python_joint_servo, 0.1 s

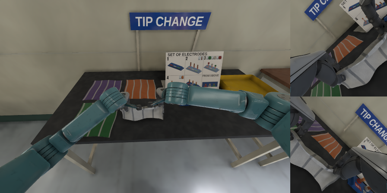R joints 83 31 -86 112 35 -81 78, 534 -77 129, 11 1 -99, 99 8 11, 0, tips 15 41 123, 22 50 126, 6 50 124. L joints 49 20 -49 112 10 -97 54, 532 98 105, 11 0 -99, -99 -6 -11, 0, tips 15 -31 124, 22 -45 124, 4 -46 124. Torso joints 297. Base. Head 0 43. Camera 155 0 537, 73 0 -68, 0 -100 0
right.servo_j([1.456, 0.544, -1.496, 1.948, 0.614, -1.410, 1.363])
right.gripper.move(0.000)
right.move_thumb(0.015, 0.041, 0.123)
right.move_index(0.022, 0.050, 0.126)
right.move_middle(0.006, 0.050, 0.124)
left.servo_j([0.854, 0.348, -0.853, 1.949, 0.174, -1.688, 0.949])
left.gripper.move(0.000)
left.move_thumb(0.015, -0.031, 0.124)
left.move_index(0.022, -0.045, 0.124)
left.move_middle(0.004, -0.046, 0.124)
torso.move(0.297)
base.move(0.000, 0.000, 0.000)
head.move(-0.002, 0.751)

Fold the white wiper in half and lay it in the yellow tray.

right.servo_j([1.471, 0.558, -1.482, 2.023, 0.612, -1.478, 1.402])
right.move_thumb(0.021, 0.079, 0.101)
right.move_index(0.018, 0.022, 0.109)
right.move_middle(0.005, 0.038, 0.117)
left.servo_j([0.868, 0.363, -0.865, 2.021, 0.183, -1.738, 0.968])
left.move_thumb(0.016, -0.043, 0.120)
left.move_index(0.020, -0.038, 0.121)
left.move_middle(0.004, -0.044, 0.123)
